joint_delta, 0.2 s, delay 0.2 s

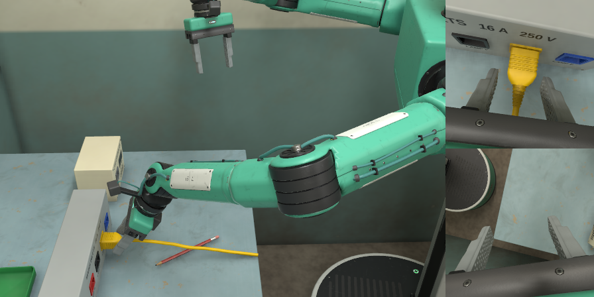R joints 94 12 -71 75 104 -101 -57, 607 44 1157, -17 24 -96, 82 58 0, 70. L joints 92 46 -119 82 60 -43 68, 766 382 862, 55 11 -83, 20 -98 1, 54. Torso joints 645. Camera 380 1184 1709, 15 -81 -57, -98 -18 0

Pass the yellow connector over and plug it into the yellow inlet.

R500500500499500499500500 L560565486642458437558500
